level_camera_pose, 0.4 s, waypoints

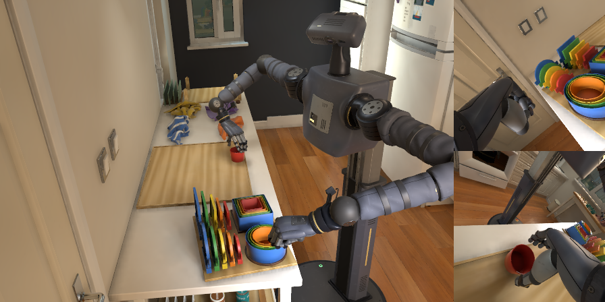R 4 812 1656, 0 100 0, 74 0 -67, 83, tips 15 -2 125, 21 96 126, 4 96 125, -13 96 122, -28 97 106. L 106 721 833, -31 94 14, 94 33 -13, 0, tips 21 -44 80, 17 -47 124, 6 -43 75, -10 -40 66, -22 -38 60. Base. Camera 894, -2 45 89, 100 5 0
R501703664500600500574500433083t500500500i500500500m500500500r500500500l500500500 L526680458469594514594533487000t500500500i500500500m500500500r500500500l500500500 B500500500

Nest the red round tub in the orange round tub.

R501707664500600500574500433083t500501500 Li499499500m499500501
